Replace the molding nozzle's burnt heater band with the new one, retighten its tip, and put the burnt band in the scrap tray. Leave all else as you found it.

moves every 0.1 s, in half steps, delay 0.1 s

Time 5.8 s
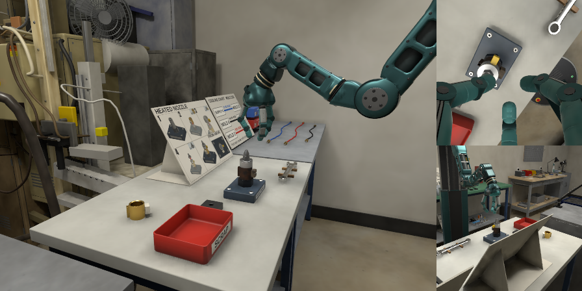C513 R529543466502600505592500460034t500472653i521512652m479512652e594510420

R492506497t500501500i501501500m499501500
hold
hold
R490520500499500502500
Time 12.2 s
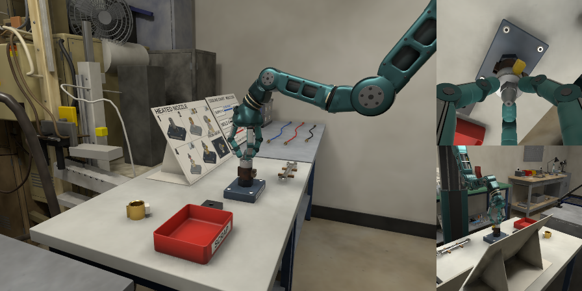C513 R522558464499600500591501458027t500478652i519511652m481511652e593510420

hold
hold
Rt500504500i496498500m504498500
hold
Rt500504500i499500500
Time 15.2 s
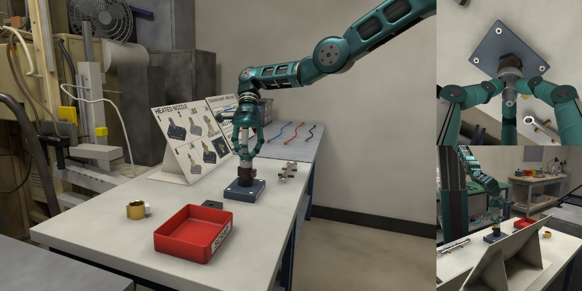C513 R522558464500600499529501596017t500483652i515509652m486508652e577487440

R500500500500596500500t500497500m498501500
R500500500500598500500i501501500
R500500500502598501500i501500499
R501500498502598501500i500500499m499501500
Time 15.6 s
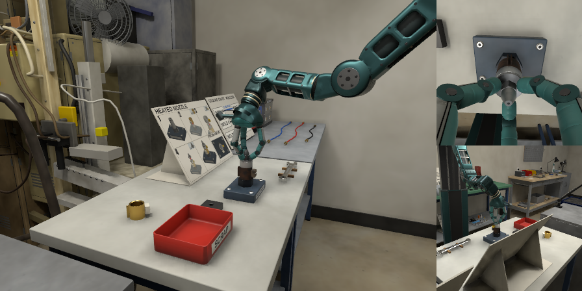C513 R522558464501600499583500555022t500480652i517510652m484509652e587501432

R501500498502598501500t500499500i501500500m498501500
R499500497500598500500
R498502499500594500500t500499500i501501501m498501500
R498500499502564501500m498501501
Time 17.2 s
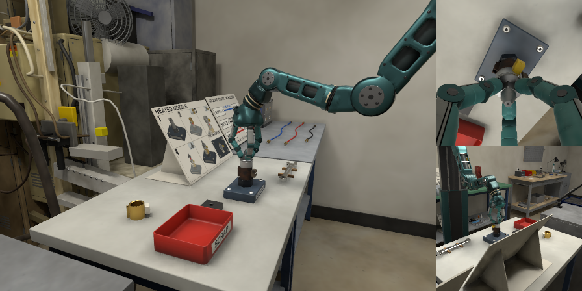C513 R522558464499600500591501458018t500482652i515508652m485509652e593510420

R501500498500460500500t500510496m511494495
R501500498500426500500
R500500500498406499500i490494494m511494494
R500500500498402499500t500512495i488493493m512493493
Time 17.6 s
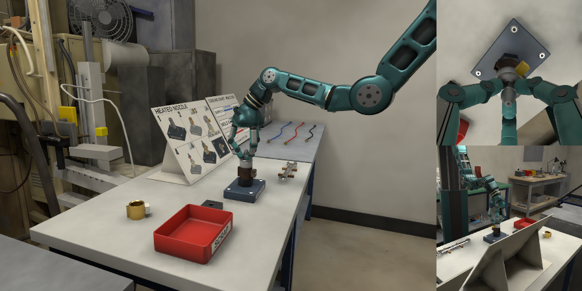C513 R522558464500600500599500487017t500482652i514508652m486508652e593509423

R500500500500402500500t500513494i487492492m514492492
R501500498500402500500i486491492m515491492
R500500500500402500500i486491491
R500500500498402499500i486491491
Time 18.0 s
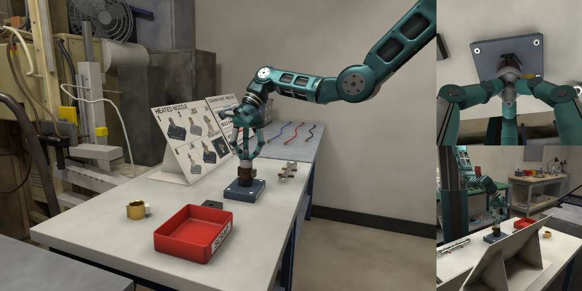C513 R522558464500600500583500556016t500483652i514508652m486508652e587502431

R501500498498410499500i486491491
R501500498500418500500i486491491
R501500498500432500500i486490491
R501500498500462500500i486490492
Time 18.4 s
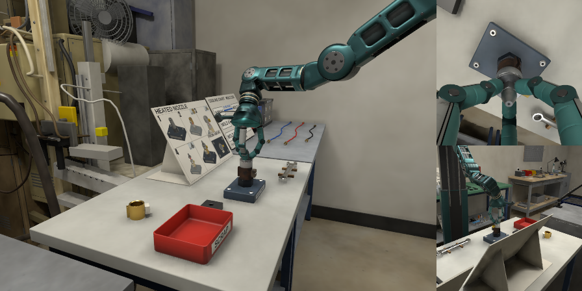C513 R522558464500600500530500595016t500483652i514508651m486508652e577488439

Ri486490492m515491491
Ri486490492
R501500498500500500500i486490491
Ri486490491
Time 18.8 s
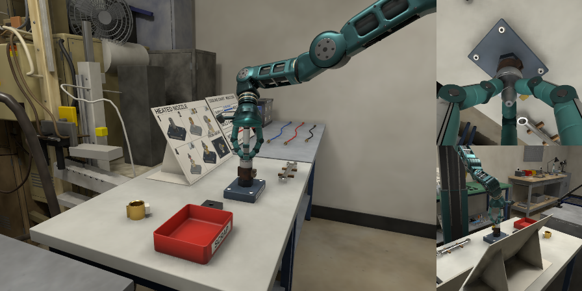C513 R522558464500600500514500599016t500483652i514508652m487508652e573482441

Ri486490491
R501500498500504500500t500508497i491493495m510494495
R501500498500508500500t500502499i498498499m502498499
R501500498500522500500t500499500i501500500m499500500
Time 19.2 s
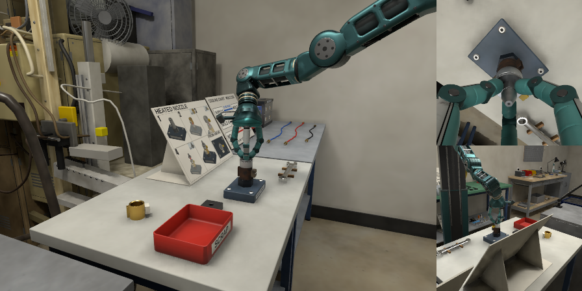C513 R522558464500600499514500599016t500483652i514508652m486508652e573482442

R501500498500552500500t500499500i501501500m499501500
R501500498500578500500t500498500i501501500m499501500
R501500498500590500500t500497500i502501500m498501500
R500500500500594500500t500498500
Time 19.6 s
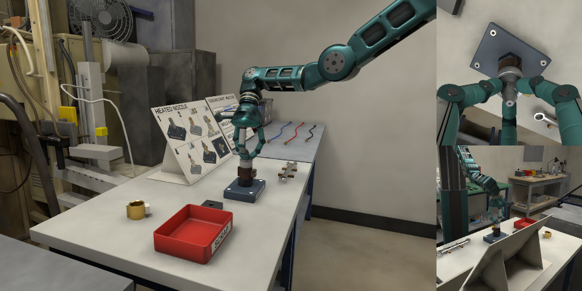C513 R522558464500600499546500589020t500481652i516509652m485509652e580492437

R500500500502596501500m498501500
R500502500502598501500m498501500
R501502498500598500500t500499500i501501500m498501500
R499500497500590500500
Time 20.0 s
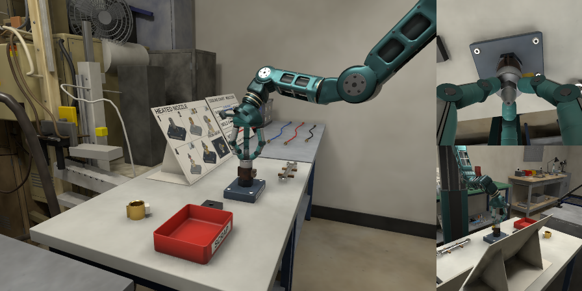C513 R522558464500600499593500537024t500479652i518510652m483510652e589504429

R498500499502556501500
hold
R500500500500502500500
hold
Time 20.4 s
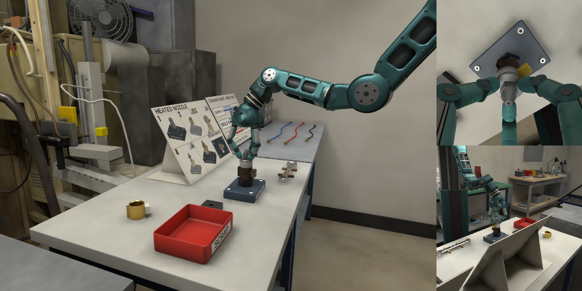C513 R522558464499600500600501494026t500478652i519511652m482511652e592508423

Rt500503500i498499500m502499500
Rt500505500i496498500m504498500
hold
Rt500505500i496498500m504498500
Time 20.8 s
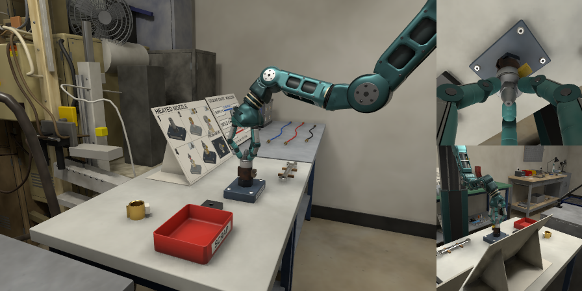C513 R522558464499600500600501495023t500481652i517510652m483510652e592508423

Rt500500499i496498500m504498500
Rt500499500i496498500m504498500
Rt500502500i499500500m501500500
Rt500507498i493496496m507496496
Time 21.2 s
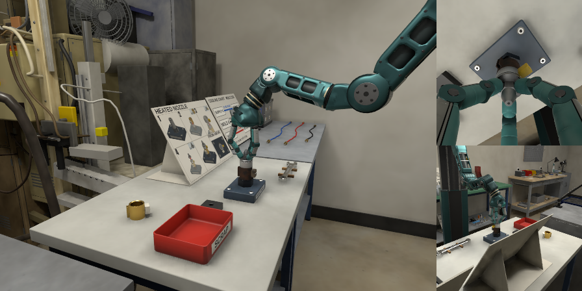C513 R522558464499600500600501495017t500482653i514508653m486508653e592508423

Rt500512495i487493492m513493492
R500502500500494500500t500514493i484491490m516491490
R500500500500484500500
R501500498500452500500
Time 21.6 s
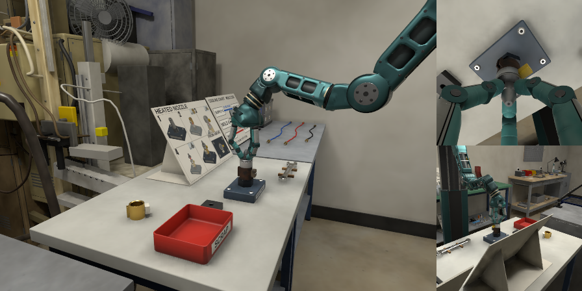C513 R522558464499600500600501498014t500484652i513508652m488507652e592508424

R500500500498422499500t500511495i487493493m513493493
R500500500498406499500
R500500500500404500500
R500500500500404500500t500512494i486492492m514493492
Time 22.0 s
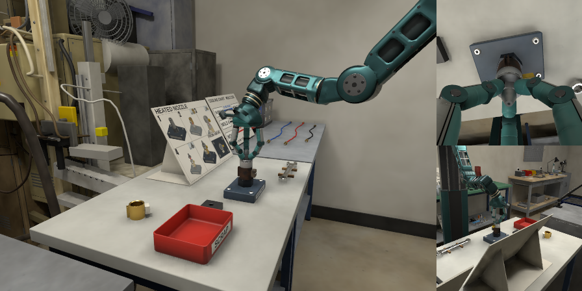C513 R522558464500600499585500552014t500484652i513508652m488507652e588503430

R500500500500404500500i485492492m514492492
R501500498500412500500t500513494i484492491m515492491
R501500498498422499500m515492491
R501500498498438499500i484492491m515492491
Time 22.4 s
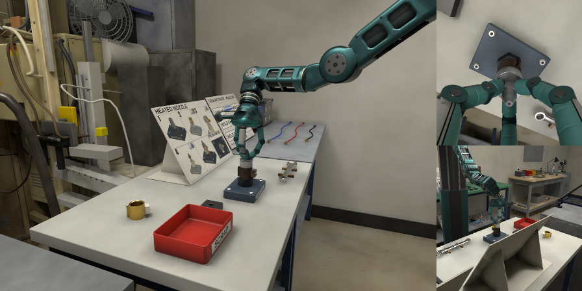C513 R522558464500600500534500594013t500485652i513508652m488507652e579491438

R501500498500468500500
R501500498500490500500
hold
hold
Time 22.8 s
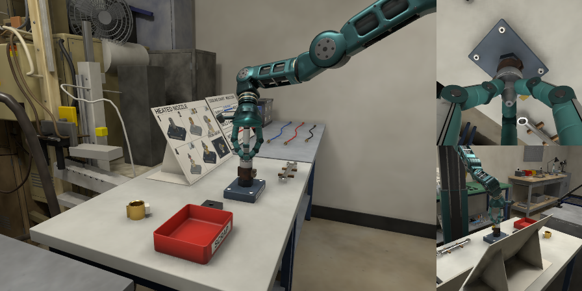C513 R522558464500600499513501599013t500485652i513508652m488507652e573482442

Ri484492491m515493492
R501500498500504500500t500508496i490495495m509495495
R501500498500508500500t500501499i498499499m502499499
R501500498500524500500t500499500i501500500m499500500
R501500498501558498500t500499500i501501500m499501500
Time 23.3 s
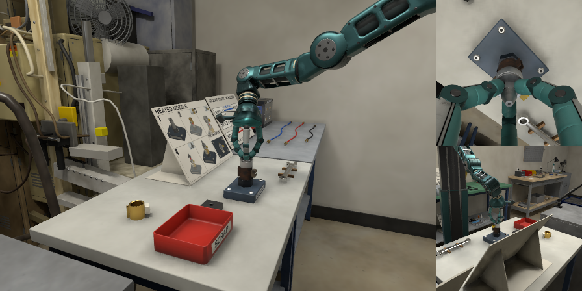C513 R522558464500600499516501599015t500484652i514508652m487507652e574482441

R501500498501584498500t500498500i501501500m499501500
R501500498500596500500t500497500i502501500m498501500
R502502501499600502500t500496499i502501499m497502499
R500502500501600503500i502501499
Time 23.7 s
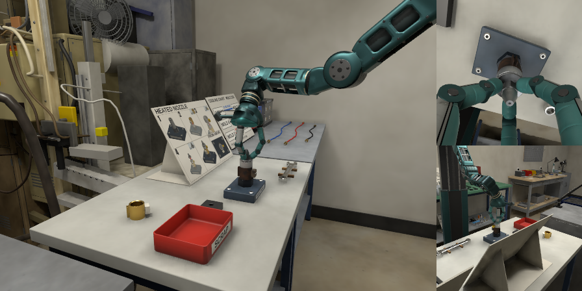C513 R522558464501600500563500578021t500481652i517510653m485509652e583496435

R500500500502600501500t500499500m499501500
R498500499502600501500i502501500
R498500499502598501500m499500501
R499500497502598501500i500500501
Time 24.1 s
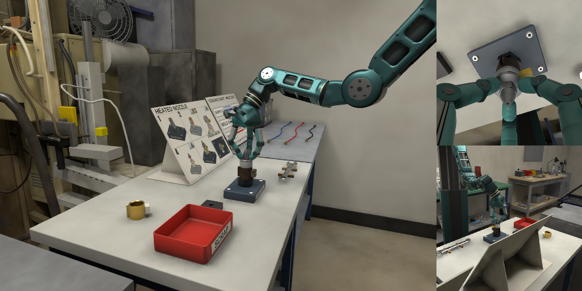C513 R522558464500600499599500515025t500479652i518511652m483510652e591506426

R500498500502586501500
R498500499502550501500
R497500501500516500500
Rt500499500m499500500
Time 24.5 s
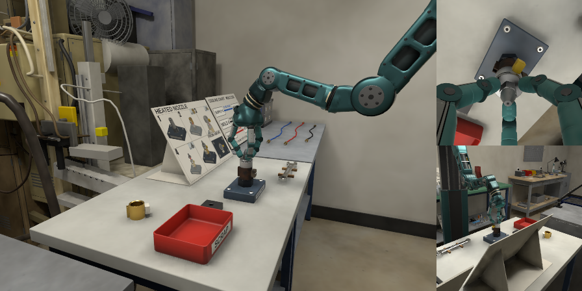C513 R522558464499600500591501458026t500479652i519511653m482510653e593510420

hold
Rt500503500i496498500m504498500
R501500498t500504500i496497500
Rt500504501i499500500m501500500
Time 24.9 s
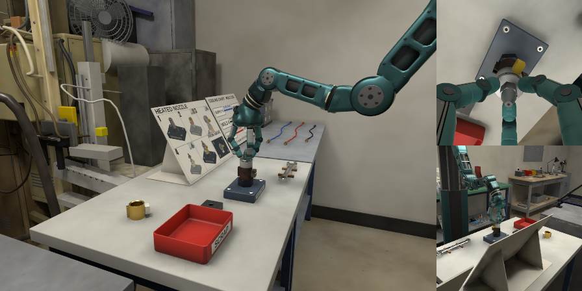C513 R522558464499600500591500458026t500479652i518510653m482511653e593510420

Rt500504500
Rt500503498i494497497m505497497
Rt500505496i489494495m510494495
R501500498500498500500t500504498i491495496m508495497
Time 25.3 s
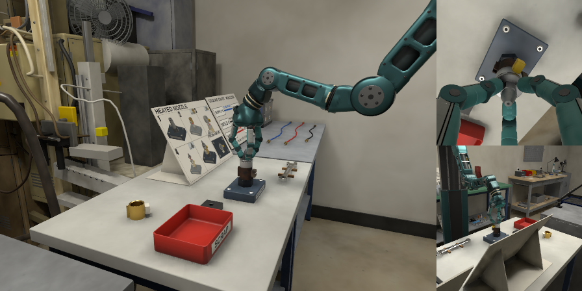C513 R522558464499600500591500458021t500482653i518510653m484509652e593510420

R499500497500494500500t500504498i491495496m507496497
R500500500500478500500t500506498m507496497
R500500500500444500500t500507497i493496497m508495496
R500500500500416500500i492495496m509494495
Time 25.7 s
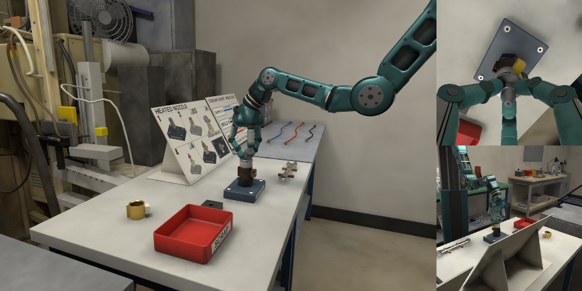C513 R522558464500600500594500465016t500482652i513508651m486508652e593509421

R500500500500404500500t500508497m510494495
R500500500497402501500i491495496m510494495
R500500500497402501500m510494495
R500500500500402500500t500509496i490493495m511492494
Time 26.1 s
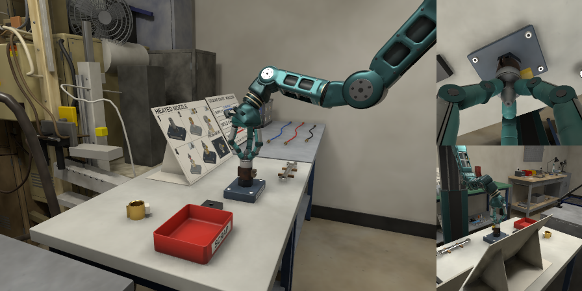C513 R522558464500600500596500530015t500483652i513508651m487508651e590505428

R501500498500402500500t500508497i492495496m509494495
R501500498498404499500i492494496m509493495
R499500497498412499500m509493495
R499500497500420500500t500507496i491494495m509493495
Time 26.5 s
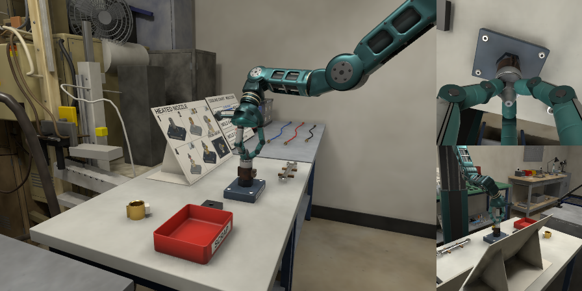C513 R522558464500600500552500585015t500483652i513508652m487508651e581494437

R501500498500444500500t500508496i490493494m511492494
R501500498498474499500t500509495i488492493m512491492
Rt500511494i487491492m514490491
Rt500511495m514490492
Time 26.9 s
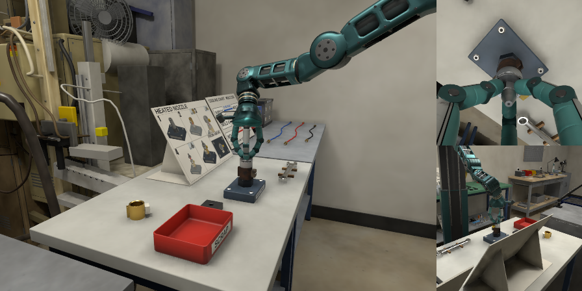C513 R522558464500600499514501599015t500484651i513508651m487508651e573481442

Rt500510495i487492493m513491492
R502500497500506500500t500505498i494496497m506495497
R502500497500512500500t500499500i500500501m499500500
R501500498500534500500i501500500
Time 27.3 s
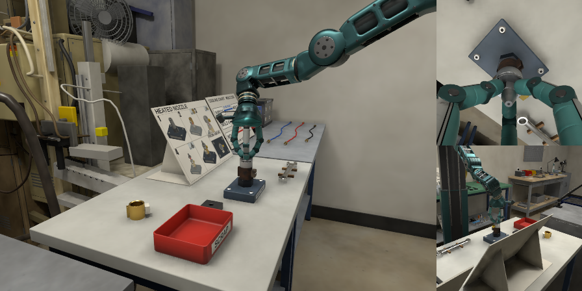C513 R522558464500600499514501599015t500484651i514508652m487507651e573481442

R501500498503566499500t500498500i501500500m499501500
R501502498503590499500t500498500i501501499m498501500
R500500500500598500500
R502500501500600500500
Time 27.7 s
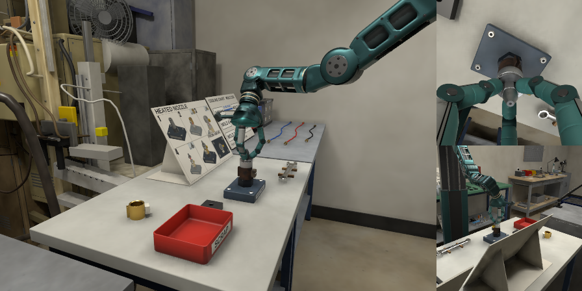C513 R522558464501600500553500585019t500482651i516509652m485509652e581494436

R502502501502600501500
R500500500502600501500
R500500500502600501500
R498500499502598501500
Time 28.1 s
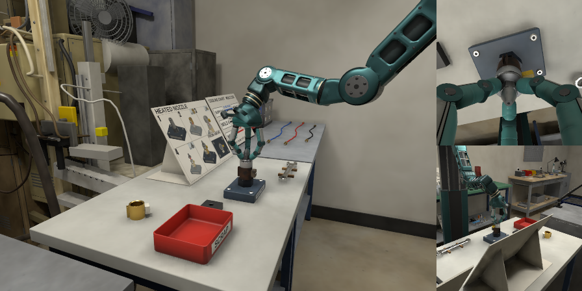C513 R522558464501600499596500527021t500480652i516509652m484509652e590505428

R498500499502598501500
R499500502502576501500
R499500502502538501500
Rt500502499
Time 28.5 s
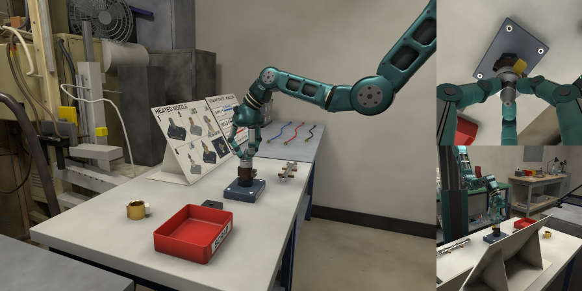C513 R522558464499600499592500462022t500480652i516509652m484509652e593509421

R501500498t500501500
hold
Rt500498501i498499501m503498501
hold
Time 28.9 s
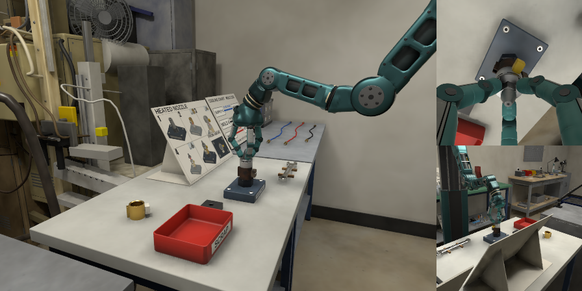C513 R522558464499600500591501458021t500481652i516509652m484509652e593510420

Ri497498501m504498501
Ri496497500m499500500
R499502502500496500500t500503499i496497498m505497497
R499502502500492500500t500508497i490494494m511494494
